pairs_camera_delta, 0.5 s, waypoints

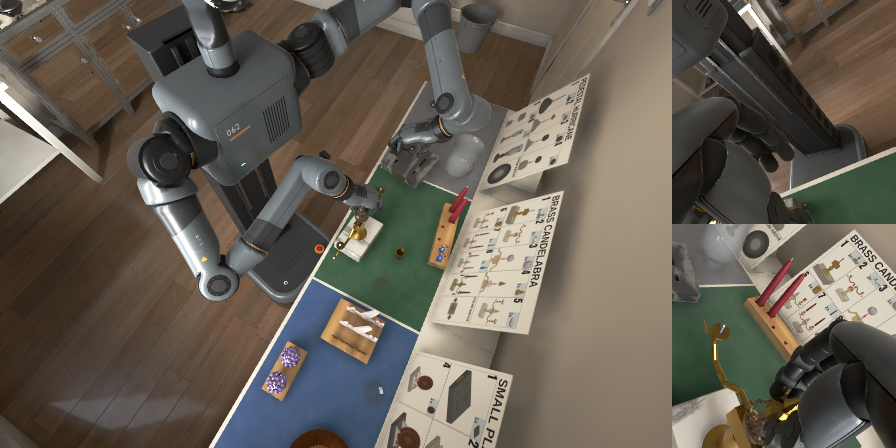R 76 -45 915, 1 44 90, 100 -3 0, 19, tips 16 28 123, 25 62 125, 6 64 124, -14 42 56. L 209 -209 920, 0 44 90, 96 25 -12, 45, tips 17 -16 124, 26 -77 125, 6 -78 125, -13 -40 67. Base. Camera 996, 0 -45 -89

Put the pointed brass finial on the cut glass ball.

R: position x=+1 y=+0 z=+0 rotation rx=-0.1 ry=+15.1 rz=+29.7 grip=-15 thumb thumb_x=+1 thumb_y=+11 thumb_z=-3 index index_x=+0 index_y=-5 index_z=-1 middle middle_x=+0 middle_y=-7 middle_z=-3 ring ring_x=+0 ring_y=+0 ring_z=+0 | L: position x=+0 y=+0 z=+0 grip=+1 thumb thumb_x=+0 thumb_y=+0 thumb_z=+0 index index_x=+0 index_y=+0 index_z=+0 middle middle_x=+0 middle_y=+0 middle_z=+0 ring ring_x=+0 ring_y=+0 ring_z=+0 | base forward=+0 left=+0 turn_left=+0.0
